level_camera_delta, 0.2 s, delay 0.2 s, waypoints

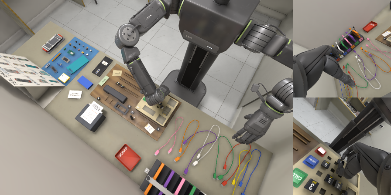R 60 855 348, 0 100 1, 57 0 82, 5, tips 15 26 90, 16 50 91, 6 37 54, -8 35 49, -18 34 44. L 348 608 105, 0 100 0, 58 0 81, 81, tips 13 10 103, 18 -89 104, 3 -90 105, -11 -90 102, -24 -88 86. Base. Camera 1738, -3 93 36, 100 3 0

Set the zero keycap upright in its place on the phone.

R498511504504504504495t500504498i501497498m500500501r500500500l500500500 L499501500500500500500 B499499500
